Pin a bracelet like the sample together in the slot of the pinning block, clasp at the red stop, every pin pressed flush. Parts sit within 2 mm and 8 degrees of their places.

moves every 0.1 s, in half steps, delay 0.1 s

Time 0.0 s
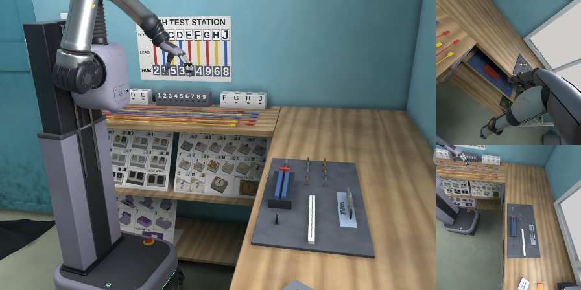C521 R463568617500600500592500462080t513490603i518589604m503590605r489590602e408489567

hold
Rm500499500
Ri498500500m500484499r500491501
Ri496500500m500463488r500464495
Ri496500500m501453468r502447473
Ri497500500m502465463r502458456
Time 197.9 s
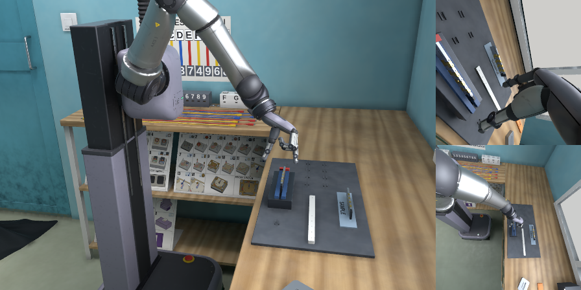C521 R537598486490591460597500476047t518493604i520567609m505537562r492534555e474499496

Rt501505500i499486498
Rt501507501i499486498
Ri498489497
Ri499491497
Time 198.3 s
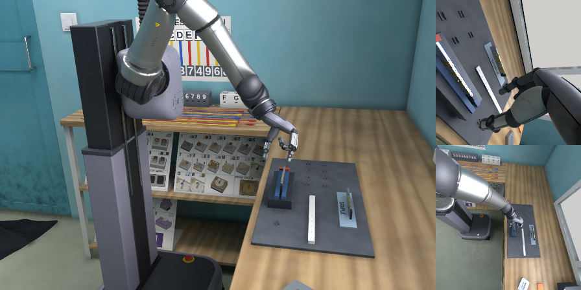C521 R537598486490591460597500476033t519498605i519549607m505537562r492534555e474499496

Rt500501500i499494498
Ri499495498
Ri499496498
Ri500499499
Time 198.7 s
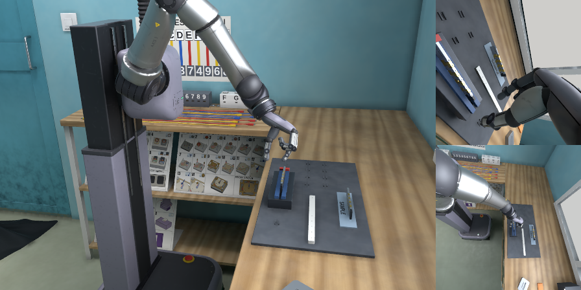C521 R537598486490591460597500476027t519499605i517541604m505537562r492534555e474499496

Ri500498498
Ri500498498
Ri500497498
Ri500497497
Ri500497497
Ri500497497
Ri500497497
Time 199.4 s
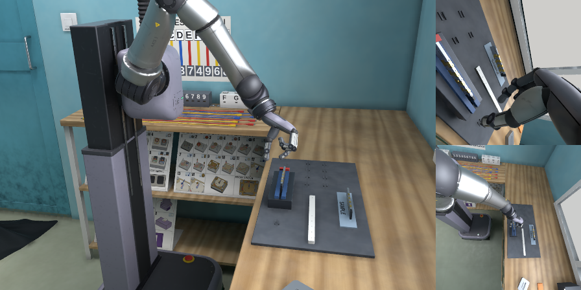C521 R537598486490591460597500476024t519499605i517535598m505537562r492534555e474499496

Ri499497497
Ri499497497
Ri499498497
Ri500498497
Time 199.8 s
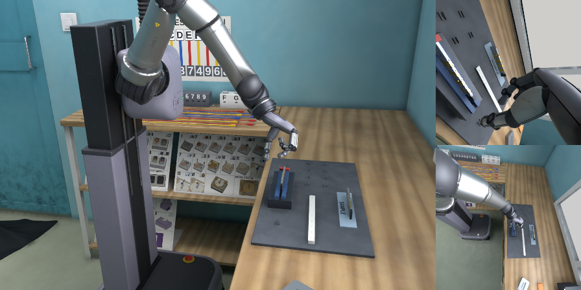C521 R537598486490591460597500476021t519499605i516530593m505537562r492534555e474499496

Ri500498497
Ri500498497
Ri500498497
R496508500i500499497
R493522497i500499497
R489534495i500499497
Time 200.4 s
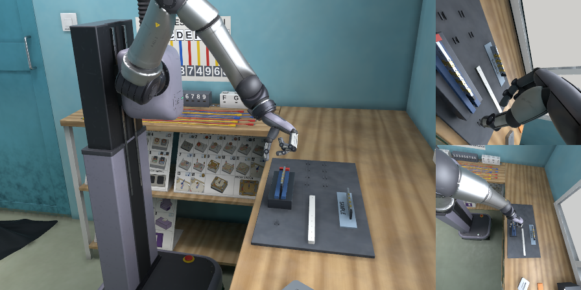C521 R537600485490591460597500476020t519499605i516528588m505537562r492534555e474500495

R488542492i500499497
R488548492498498499500i500499497
R486548492i500499497
R488544492i500499497
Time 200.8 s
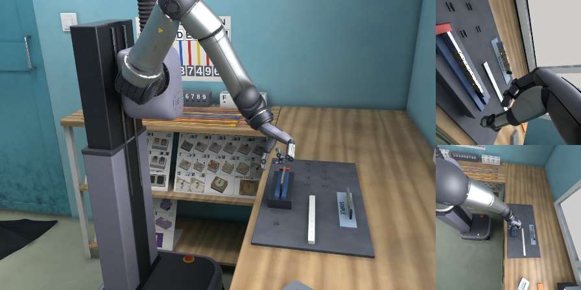C521 R535607484490591459597500476020t519499605i516526584m505537562r492534555e478504491

R490538493i500499497
R493526497i500500497
Ri500500497
Ri500500497
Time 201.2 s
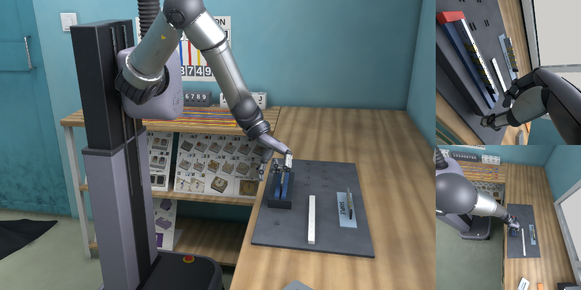C521 R534612483490591459597500477019t519499605i516526580m505537562r492534555e480508488

Ri500500496
Ri500500496
Ri500500496
R499502502i500500496
R499514502i500500496
R499526502i500501497
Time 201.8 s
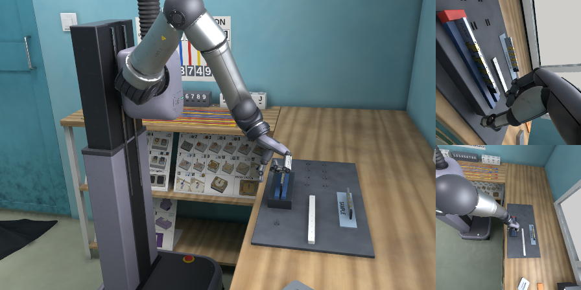C521 R533613483490591459597500477019t519499605i516526573m505537562r492534555e480508488

R499534502i500501497
R500532500
R499526502i500500499
R499522502
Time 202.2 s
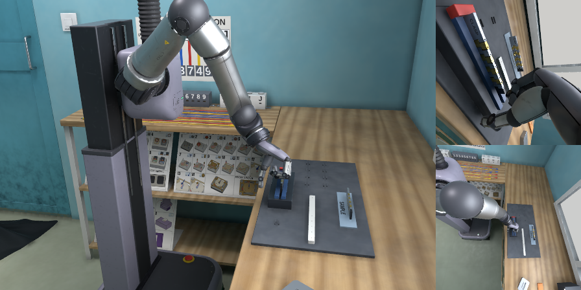C521 R534618483490591459597500477020t518499605i516527570m505537562r492534555e484512486

R502528501
R503530499
R503524499
R498514499i500502504
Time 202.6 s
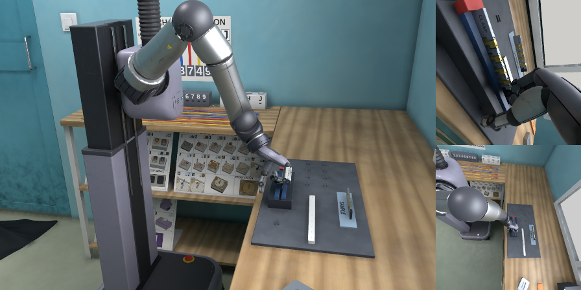C521 R534621483491591459597499477019t519499605i516525566m505537562r492534555e485515485

R496492500i501504509
R496480505
R500482513i500505509
R502490519i500503504
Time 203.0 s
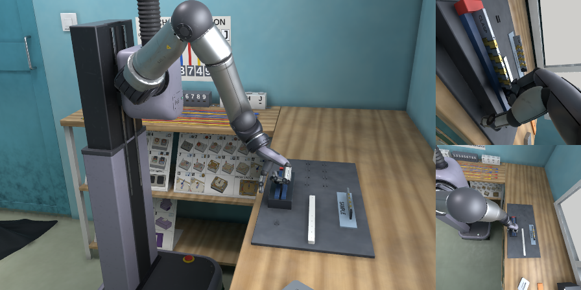C521 R534619483491591459597499477020t518499605i517528574m505537562r492534555e484513486

R502500519i499499497
R501510512i500497495
R503524503i500497495
R503528499
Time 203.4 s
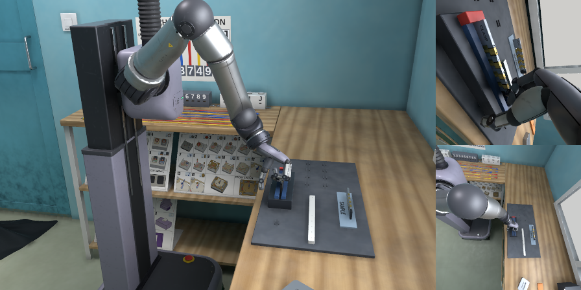C521 R534620485490591459597500477020t519499605i516527572m505537562r492534555e486514487

R500526500i500500498
R497514501
R495492502i499503505
R493480506i499504509
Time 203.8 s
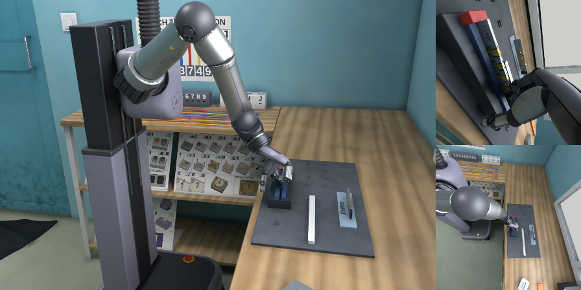C521 R535621485492591459597498477019t518499605i517525566m505537562r492534555e486515486

R498482514i500504509
R502488519
R503500517i501499499e512498517
R502510510i500498496
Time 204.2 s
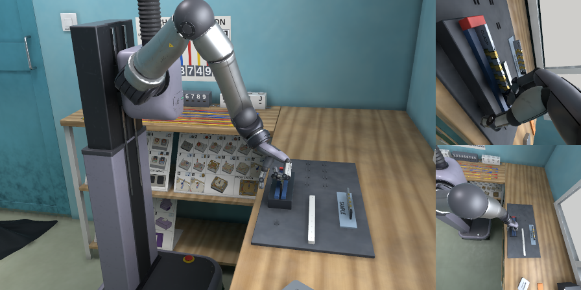C521 R534619487490591459597500477021t519499605i516529575m505537562r492534555e486513488

R503524503i500498495
R503528499
R500526500i500499498
R498514499i500500502
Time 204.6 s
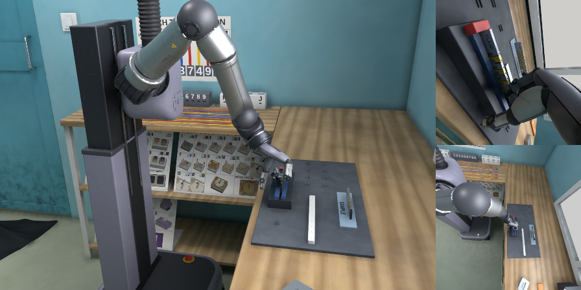C521 R535620487491591459597499477019t519499605i516525567m505537562r492534555e488515488

R496492500i500502506
R495480506i500504509
R498482514i500504509
R502488521i500503505
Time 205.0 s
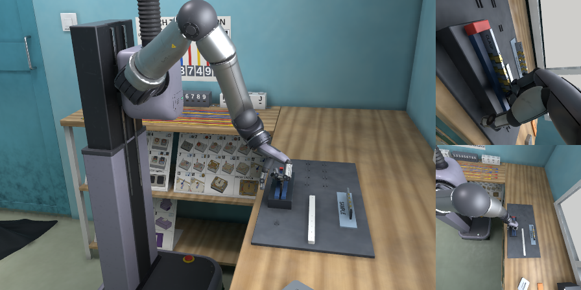C521 R535619488490591459597500477020t519499605i516527572m505537562r492534555e487513489

R501500516i500500498
R503510508i500498495
R504524502i500498495
R503528499
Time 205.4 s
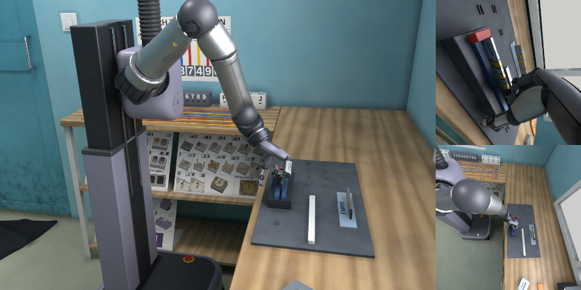C521 R535620490490591459597500477020t519499605i516527571m505537562r492534555e488514490

R500526500i500500499
Ri500501503
Ri501503507
Ri501504509
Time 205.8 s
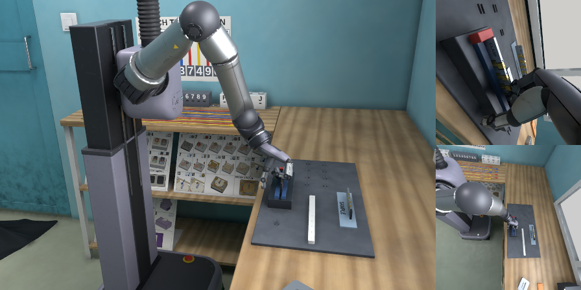C521 R536621490492591459597498476018t519499605i516524565m505537562r492534555e489515489

hold
Ri500505509
R496516500i499505509
R497500503
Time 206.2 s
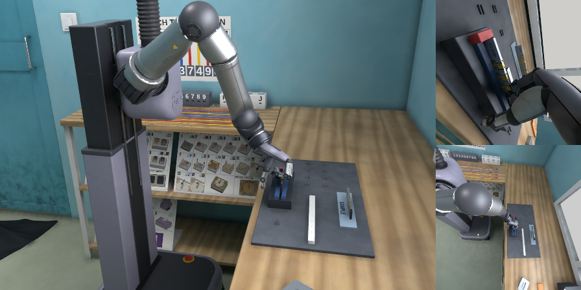C521 R536621490492591459597498477019t519499605i517525568m505537562r492534555e489515489

R496482505
R499482511i500505507
R503488517i500504503
R502498519i500499497
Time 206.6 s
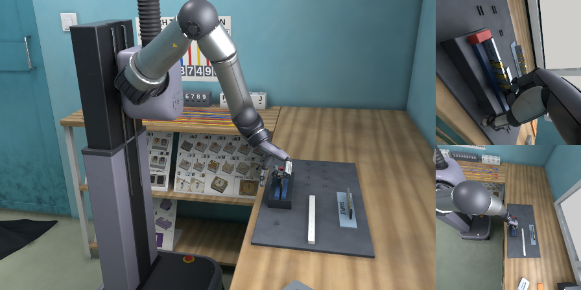C521 R536619490491591459597500477021t519499605i516530576m505537562r492534555e488513490

R501506512i500497494
R503520503
R503530499i501498497
R503526499
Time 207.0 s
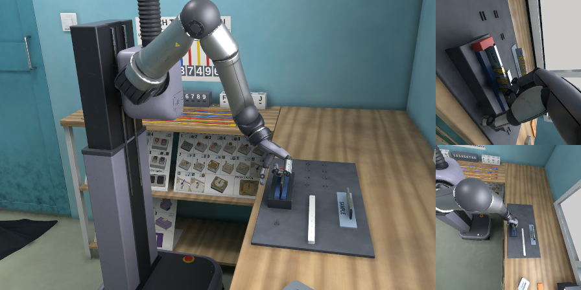C521 R536620492491591459597499477020t519499605i516527569m505537562r492534555e490514491

R497520501i501500501
R496500500i500501505
R494482504i500504508
R497480512i500505509
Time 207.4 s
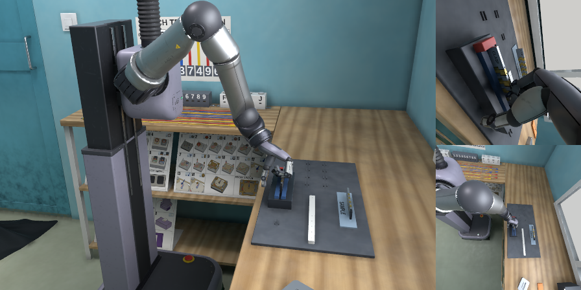C521 R536620492491591459597499477019t519499605i517525568m505537562r492534555e489514491

R501486518i500505507
R502496519i499500499
R503508512i500498495
R503520503i500497495
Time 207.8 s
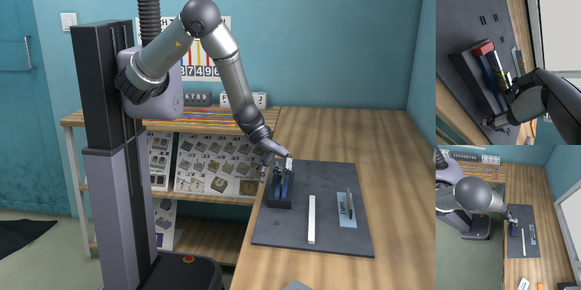C521 R536619494490591459597500477021t519499605i516529574m505537562r492534555e490513493

R503530499i500498497
R501526498i500499499
R497520501i500500501
R496500500i500502505
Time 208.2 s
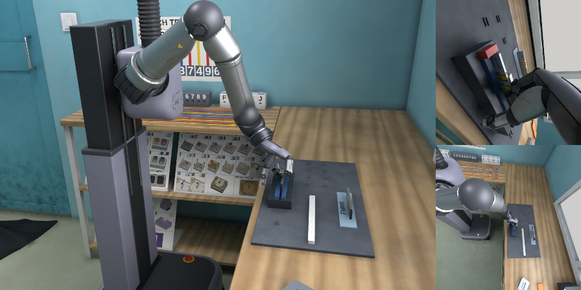C521 R537621494492591459597498477019t519499605i516524566m505537562r492534555e491515492

R494482504i500504508
R497480512i500504509
R501486518i500505507
R502496519i500500499
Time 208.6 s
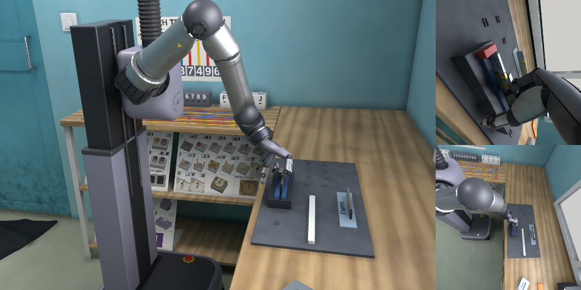C521 R537619495490591459597500477020t519499605i516528574m505537562r492534555e490513493

R503506512i500498496
R503520503i500497495
R503530499
R501526498i500499498
